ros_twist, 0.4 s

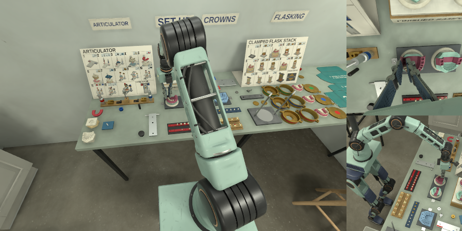R 630 92 67, 0 0 -100, 21 -98 0, 13. Base. Camera -5 127 674, 61 -7 -79, -11 -99 0

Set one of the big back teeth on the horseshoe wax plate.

twist: {linear: {x: -0.001, y: 0.000, z: 0.019}, angular: {x: 0.00, y: 0.00, z: 0.00}}
gripper: {position: 0.016}
cmd_vel: {linear: {x: 0.000, y: 0.000}, angular: {z: 0.000}}
